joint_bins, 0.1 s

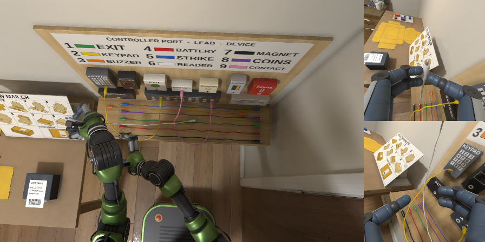R joints -39 9 97 38 -62 22, 534 240 222, 72 67 -19, 62 -50 60, 48, tips 0 -33 130, 12 32 131, -12 32 131. L joints -4 14 127 -34 -76 144, 575 361 384, 24 79 -57, 97 -17 17, 5, tips 0 13 129, 12 -10 131, -12 -9 131. Torso joints 691. Base. Camera 394 -37 1268, 22 3 -98, 5 -100 -2

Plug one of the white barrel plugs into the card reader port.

128 136 120 132 128 128 97 128 128 128 128 128 128 128 128 128 128 128 128 128 128 128 0 128 128 128 128 128 128 128 128 128 128 128 128 128
